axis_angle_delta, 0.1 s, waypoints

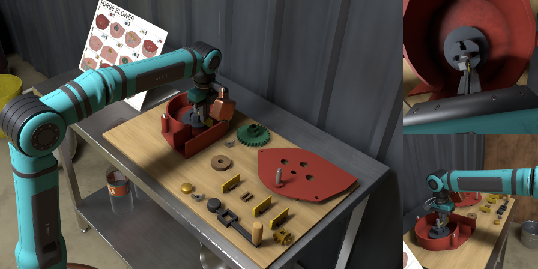R 694 127 64, 0 0 -100, 98 18 0, 2. Base. Camera 47 -880 959, 42 66 -63, 84 -54 0

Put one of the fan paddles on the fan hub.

position: 0.0 0.0 0.0; rotation: -0.88 0.44 0.17 0.5; gripper: 1.5
base: 0.0 0.0 0.0
